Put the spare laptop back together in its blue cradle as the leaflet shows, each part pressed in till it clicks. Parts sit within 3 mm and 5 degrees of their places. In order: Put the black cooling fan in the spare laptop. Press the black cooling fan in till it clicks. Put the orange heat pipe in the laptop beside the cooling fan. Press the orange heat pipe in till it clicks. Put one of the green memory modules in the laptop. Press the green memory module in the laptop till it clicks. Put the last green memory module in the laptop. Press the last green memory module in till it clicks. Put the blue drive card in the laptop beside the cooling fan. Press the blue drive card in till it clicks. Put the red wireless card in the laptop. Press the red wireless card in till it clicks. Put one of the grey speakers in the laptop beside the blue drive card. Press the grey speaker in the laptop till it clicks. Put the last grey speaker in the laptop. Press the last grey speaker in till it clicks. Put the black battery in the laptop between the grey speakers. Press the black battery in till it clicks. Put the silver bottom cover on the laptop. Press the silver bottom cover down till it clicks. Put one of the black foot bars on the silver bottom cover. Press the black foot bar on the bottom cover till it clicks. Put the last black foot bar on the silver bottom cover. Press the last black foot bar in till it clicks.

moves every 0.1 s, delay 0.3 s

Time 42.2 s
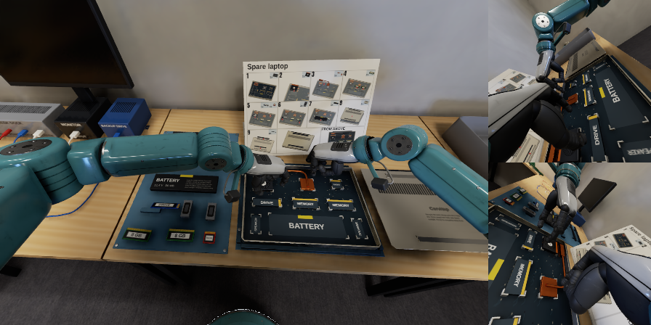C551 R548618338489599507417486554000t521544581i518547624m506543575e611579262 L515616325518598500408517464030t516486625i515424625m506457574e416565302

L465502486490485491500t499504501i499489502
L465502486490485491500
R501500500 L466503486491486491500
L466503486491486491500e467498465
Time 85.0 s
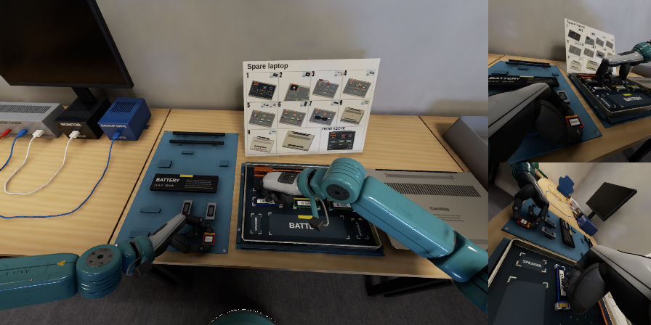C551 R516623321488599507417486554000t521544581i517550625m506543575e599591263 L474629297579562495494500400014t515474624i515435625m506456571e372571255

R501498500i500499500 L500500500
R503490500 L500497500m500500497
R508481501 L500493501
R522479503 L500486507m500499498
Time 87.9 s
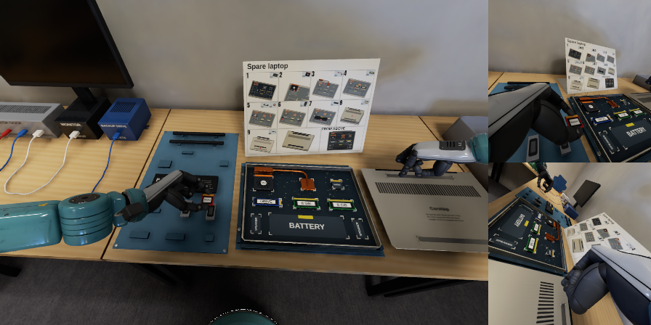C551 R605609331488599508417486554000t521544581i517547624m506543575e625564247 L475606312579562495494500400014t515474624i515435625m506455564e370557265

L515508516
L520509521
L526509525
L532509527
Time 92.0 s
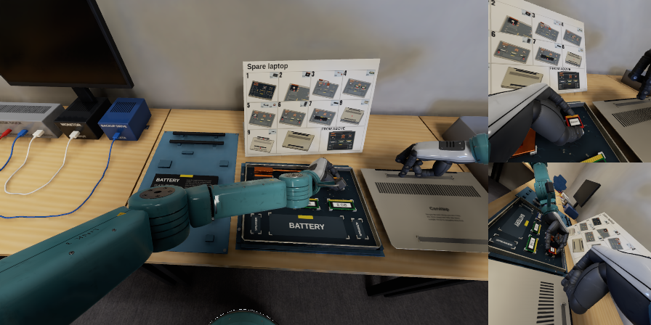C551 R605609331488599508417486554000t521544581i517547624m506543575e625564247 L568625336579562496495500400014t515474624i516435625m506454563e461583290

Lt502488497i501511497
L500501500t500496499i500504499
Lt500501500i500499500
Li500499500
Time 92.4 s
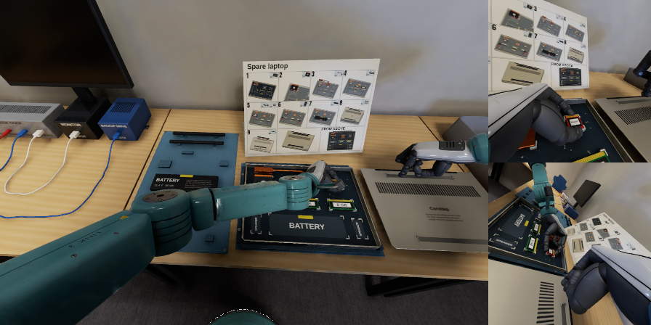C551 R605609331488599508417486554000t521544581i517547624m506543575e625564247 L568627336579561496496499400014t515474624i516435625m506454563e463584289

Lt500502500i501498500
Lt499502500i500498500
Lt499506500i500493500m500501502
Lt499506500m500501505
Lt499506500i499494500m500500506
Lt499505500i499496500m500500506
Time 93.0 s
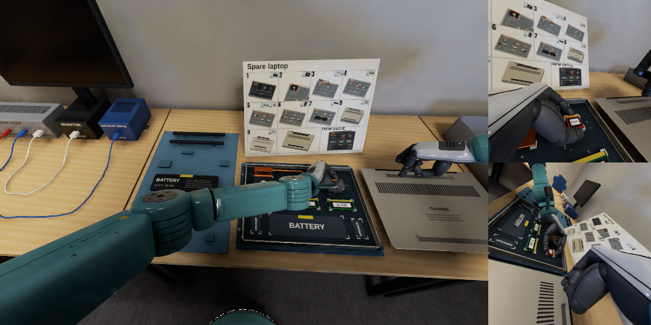C551 R605609331488599508417486554000t521544581i517547624m506543575e625564247 L568627336579561497496499400018t516477624i516432625m506454563e463584289

Lm500500505
L500500500m500501505
Lt500498501m500501504
Lt500494500i500505499m500501502
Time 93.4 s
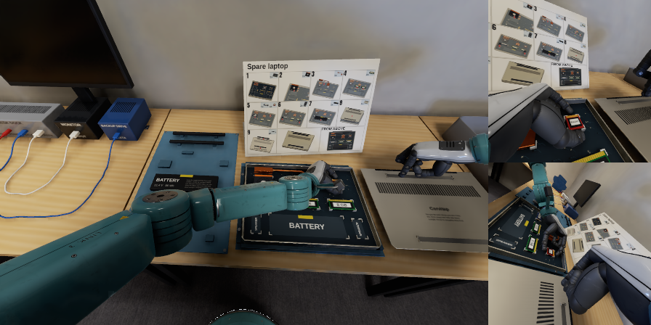C551 R605609331488599508417486554000t521544581i517547624m506543575e625564247 L568627336579561496496499400027t515482624i515426625m506455569e463584289

Lt501487498i501512498m500500497
Lt501483497i502517497m500500497
Lt500502500i500496501m500500501
Lt499506501m500500502
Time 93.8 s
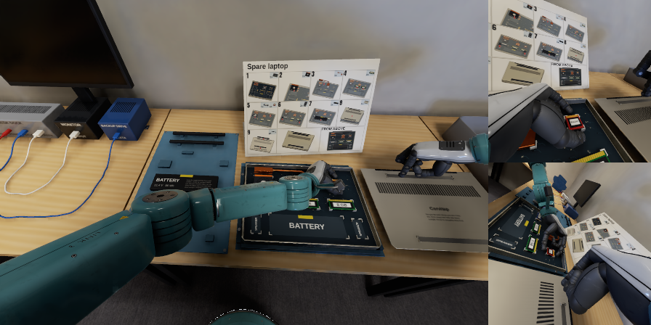C551 R605609331488599508417486554000t521544581i517547624m506543575e625564247 L568627336579561497496499400026t515482625i515426625m506457574e462584289

Lt500507501i499491501m500500502
L500499500i499496500m500500501
L500496499t500504500i500497500
R499500501 L499491498t500501500i500499500
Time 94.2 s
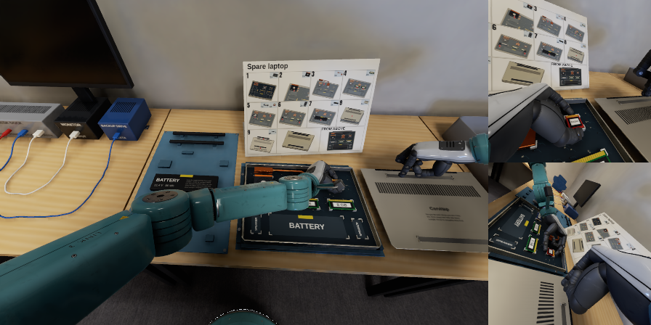C551 R605609331488599508417486554000t521544581i517547624m506543575e625564247 L568627336579562497496499400020t515478624i516429625m506457573e462584289

R494500502 L494482497
R486500502 L486477497t500502500i500498500e477494513
R475500503e500500502 L470481493t500508500i500492500e462497514
R467501504 L456489489t500509500i500491500e449503509
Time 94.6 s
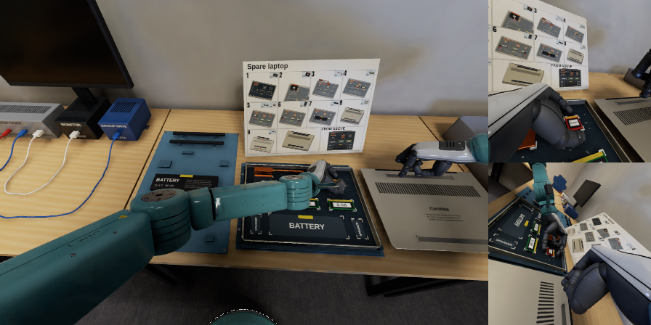C551 R605609331488599508417486554000t521544581i517547624m506543575e625564247 L568625336579561497496499400027t515483624i515424625m506457574e462584290

R459501506 L447495488500501500500e442506503
R454503507 L445499487t500503500e442505498
R454510507 L444501487e442503494
R457518505 L444501486e443500490
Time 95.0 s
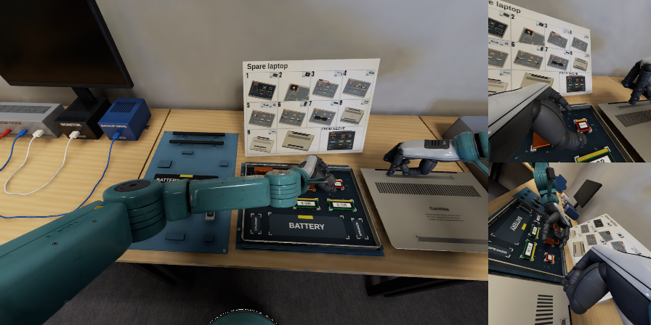C551 R596609333489599507417486554000t521544581i517547624m506543575e625565248 L556618333579562497497499400036t515488624i515418625m506457574e447583294

R467524503 L444501486e444497487
R477525502 L444501487500501501500e445494484
R486522501 L444502487e446491480
R492516500 L444501487e448487477
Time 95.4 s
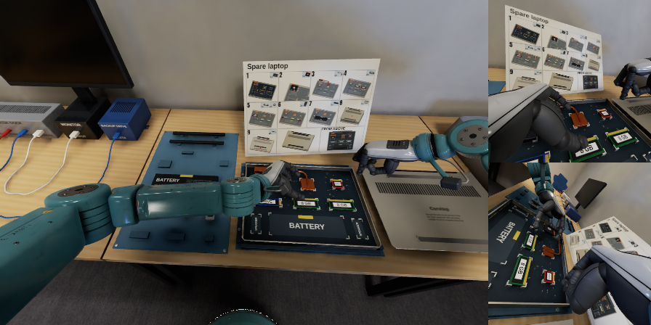C551 R577613335489599507417486554000t521544581i517547624m506543575e621570252 L533617328579562497496499400040t515491624i515415625m506457574e423585292

R497509500 L445501487e449484474
L445501486500501500500e452481471
L445501487e454478468
L446501487e458476467
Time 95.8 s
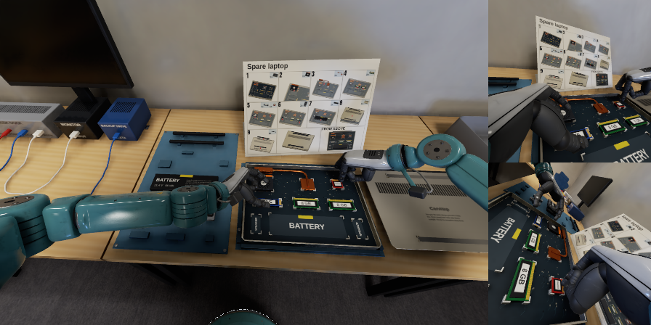C551 R570622336488599507417486554000t521544581i517547624m506543575e618575254 L509618323578562496496500400040t515491624i515415625m506457574e400581285

L451503489
R500500500 L460506490
L475511494500501501500
L488514497
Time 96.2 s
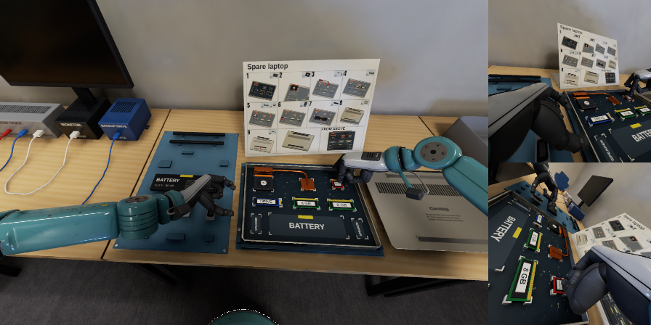C551 R570623336488599508417486554000t521544581i517547624m506543575e618575254 L486618317578562496495500400040t515491624i515415625m506457574e381572272

L496510500500500500500
L498505500
hold
L500500500
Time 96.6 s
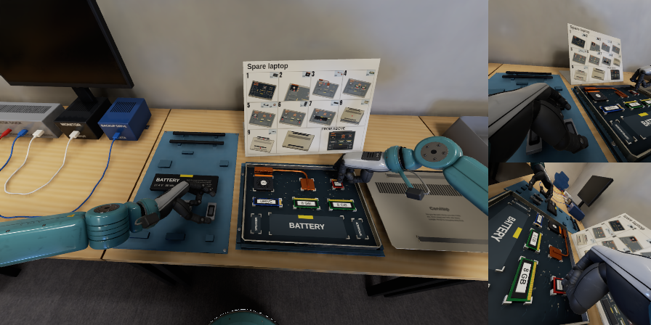C551 R570623336488599508417486554000t521544581i517547624m506543575e618575254 L474622314578563495494500400040t515491624i515415625m506457574e374568263

R500501500
R500507499 L501506500
R500513498 L501512500
R501517498 L500513500
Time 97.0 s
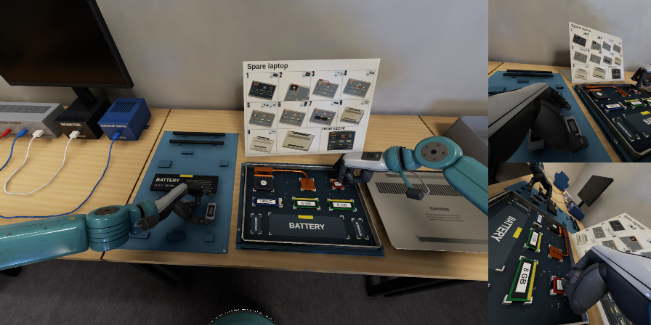C551 R570623336488599508417486554000t521544581i517547624m506543575e618575254 L474623314578563496495500400040t515491624i515415625m506457574e374569263

R502520496 L500509500
R502520496 L500505501
R502520496 L501502502
hold
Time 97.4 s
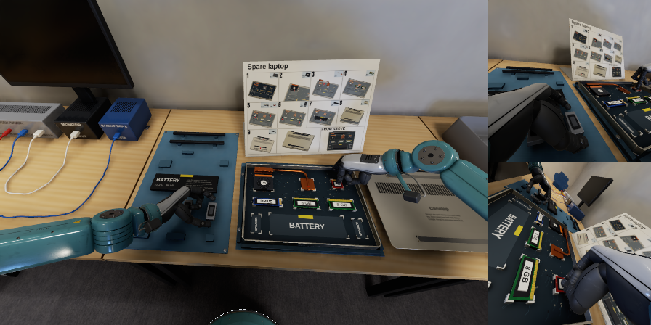C551 R570625337487599509417484554000t521544581i518545624m506543575e618576254 L474627315578563496495500400040t515491624i515415625m506457574e375571263

Lt500497500i500503500
Lt500495500i500505500
Ri499504501 Lt500495500i500505500
Lt500496500i500505500
Lt500497500i500505500
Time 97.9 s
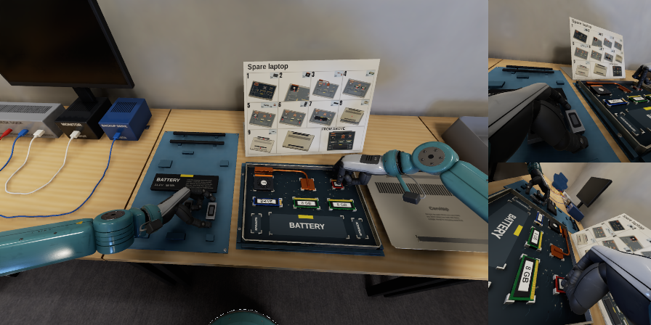C551 R570625337487599510418484554000t521543581i518545624m506543575e618577254 L474628315578563496495500400040t515491624i515416625m506457574e376572262

Ri499506502 Lt500497500i500505500
Lt500496500i500505500
Ri499507502
Ri499506502 Lt501489498i501510498m500500497
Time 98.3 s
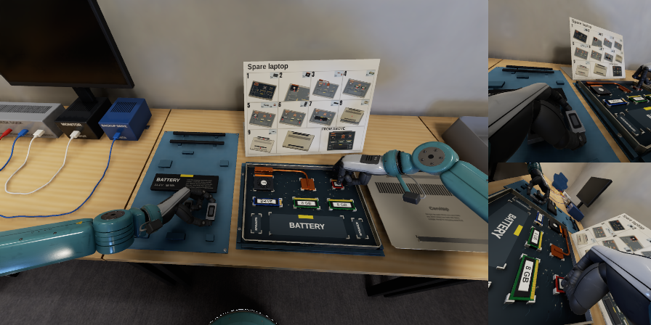C551 R570625337487599510418484554000t521543581i518545623m506543575e618577254 L474628315578563496495500400031t515486624i515422625m506457574e375572262

Lt501484497i501515497
R502517497 Lm500500497
R501502499i499507502 Lt501483498i502516497m500500497
R500487501i499507502 Lm500500497
R498484502 Lm500500497
Ri500501500
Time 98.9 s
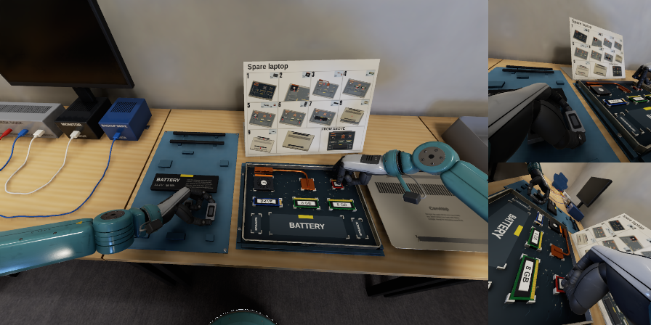C551 R570625337487599509418484554000t521543581i517546624m506543575e618577254 L474628315578563496495500400028t515484624i515424625m506457571e375572262

Ri500499500 Lm500500497
Ri500499500
R500498500 L500500500
R498490498 L500497500m500499497
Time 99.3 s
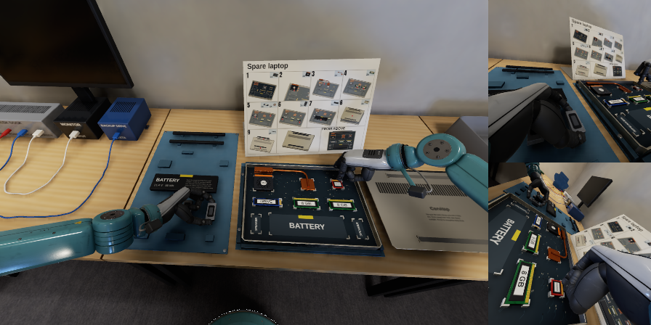C551 R570621336488599508417486554000t521544581i517549625m506543575e618575254 L474627315578563496495500400028t515484625i515424625m506457568e375572262

R494481496 L501493500
R484479489 L504486499
R474481481 L510481497
R465487474 L524484493e508501514
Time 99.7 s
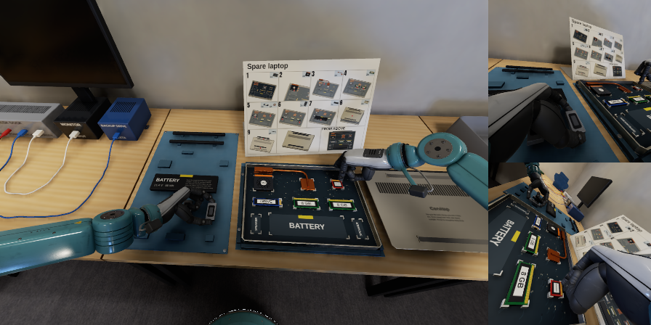C551 R570619336488599508417486554000t521544581i517547624m506543575e618574254 L474627315578563496495500400028t515484625i515424625m506456565e375572262

R461491471 L538490490
R463494473 L547495488
R468496477 L549499487499500500500
R475497482 L544502488e533526519
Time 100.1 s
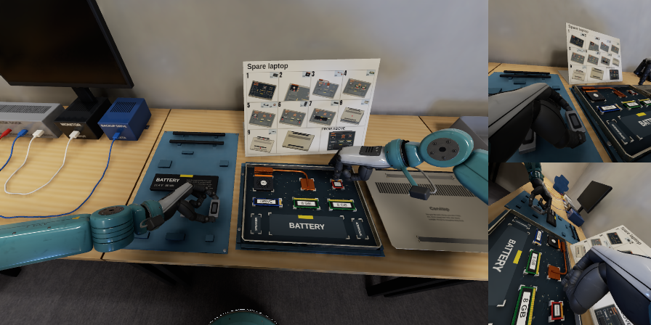C551 R560611329489599508417486554000t521544581i517547624m506543575e621572252 L479621313578563496495500400029t515484625i515424625m506455563e376570265

R482498487 L536505490e529521514
R490499493 L523509494e520515506
L512511496499501500500e511511500
L504509498e504506499
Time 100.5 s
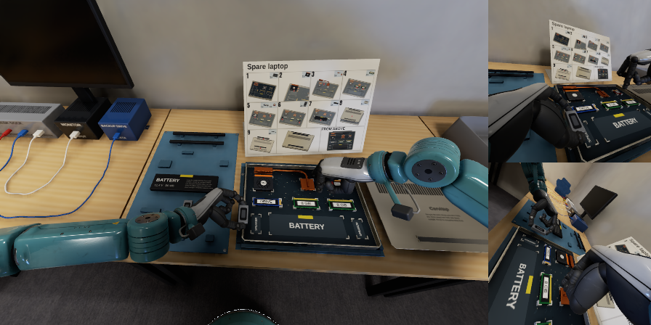C551 R546609319489599508417486554000t521544581i517547624m506543575e620573251 L498620308578563495495499400029t515484625i515424625m506455563e388581273

L501503500500500500500e501502500
hold
hold
L500504500
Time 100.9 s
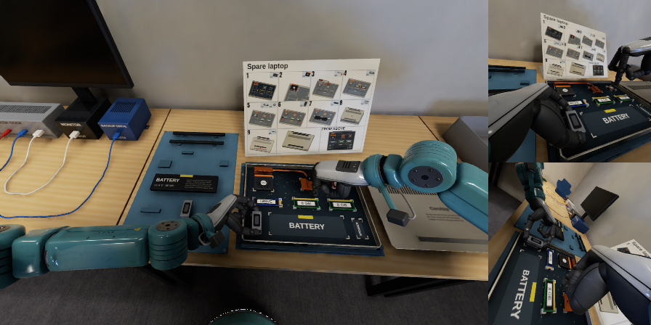C551 R543609317488599508417486554000t521544581i517547624m506543575e620574251 L505623306578563494494498400029t515484625i515424625m506455563e394586274

L500508500500500501500
L499508500
L499506500
L500504500
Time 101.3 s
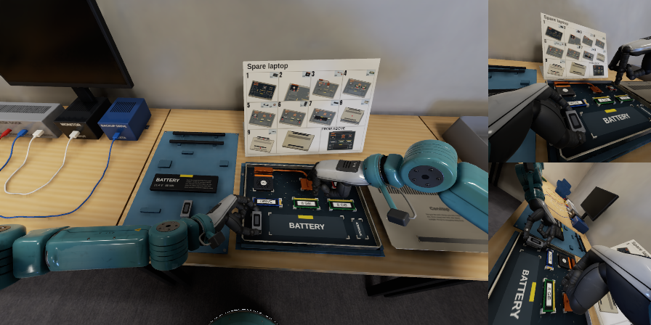C551 R543609317488599508417486554000t521544581i517547624m506543575e620574251 L505624306578563495494499400029t515484625i515424625m506455563e394586274

L500503500t501488498i501512498
Lt500496500i500504500
Lt500501500i500499500
Lt500501500i500499500
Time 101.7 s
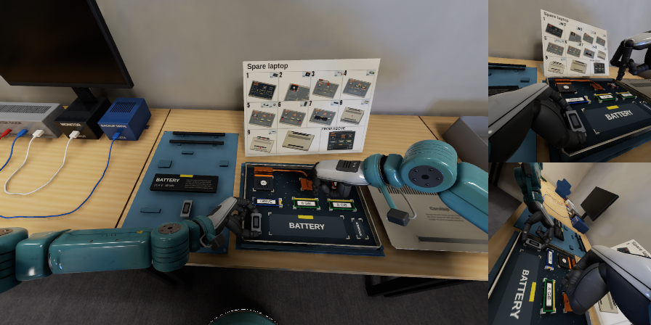C551 R543609317488599508417486554000t521544581i517547624m506543575e620574251 L505627306577563495494499400029t515484625i515424625m506455563e395587274

Lt500502500i500498500
Lt500502500i500498500
Lt500505500i500494500m500500502
Lm500501506
Lt500503500m500502507
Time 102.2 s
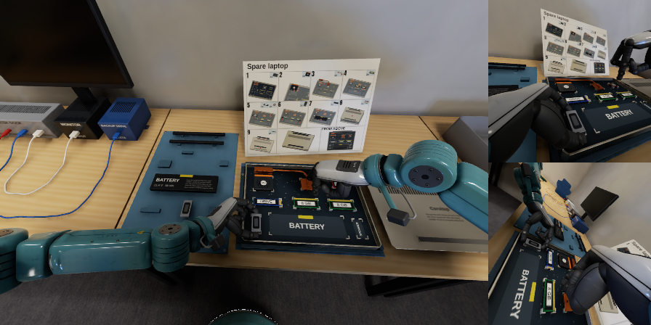C551 R543609317488599508417486554000t521544581i517547624m506543575e620574251 L505627306577563495494499400033t515486625i515422625m506455563e395587273

Lt500501500m500501508
Lm500500506
Lm500499506
hold
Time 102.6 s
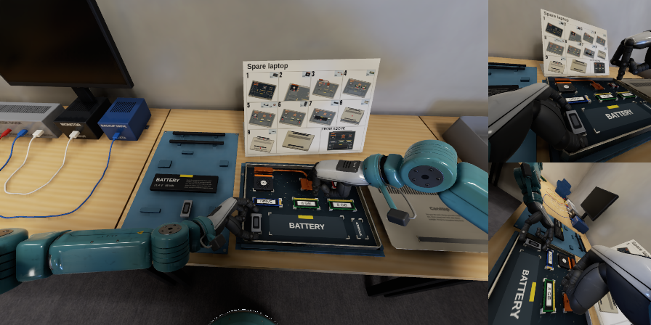C551 R543609317488599508417486554000t521544581i517547624m506543575e620574251 L505627306577563495494499400038t515491625i515417625m506457569e395587273

L500500500m500499503
hold
hold
L500496500t500501500i500498500m499499500
R498500499 L499490499
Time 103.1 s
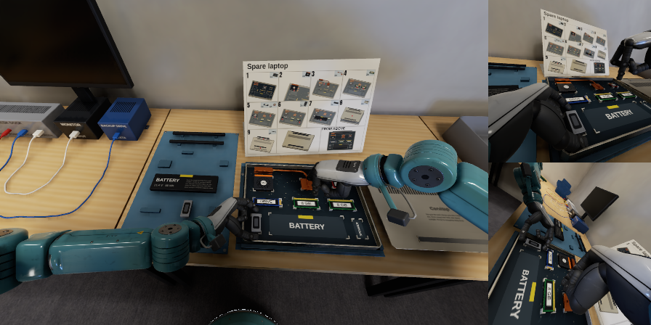C551 R543609317488599508417486554000t521544581i517547624m506543575e620574251 L505627306577564495494499400039t515491625i515416625m506456576e395587273

R493500497 L494481500m500500498
R485500494 L486477503
R476500491 L469482507
R468500487 L454489510e463466486
R459500484 L446496512e460462479
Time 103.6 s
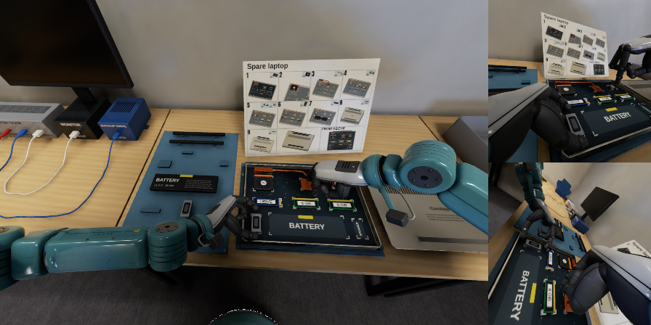C551 R542609317488599508417486554000t521544581i517547624m506543575e619574252 L504623306577563495494499400041t515491625i515415625m506456576e393586274

R454503482 L444500513e465464475
R454509483 L444501513501500500500e470466473
R457516486 L445501512e475468475
R465522490 L450504511i500501500
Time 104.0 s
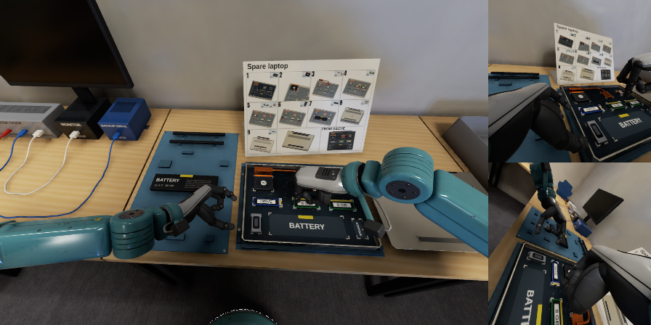C551 R529609312488599508417486554000t521544581i517547624m506543575e613581256 L487617310577564495494499400041t515492625i515415625m506456575e379573269

R474525495 L458507509
R484522498 L473511506
R491517500 L487514503
R496510500 L496511501500500501500
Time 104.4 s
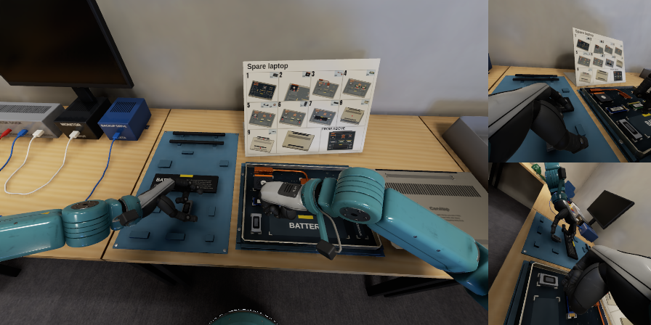C551 R512615306489599508417486554000t521544581i517547624m506543575e600591261 L464618315577564495494500400041t515492625i515415625m506456575e369560259

hold
hold
hold
R501507500 L501507500
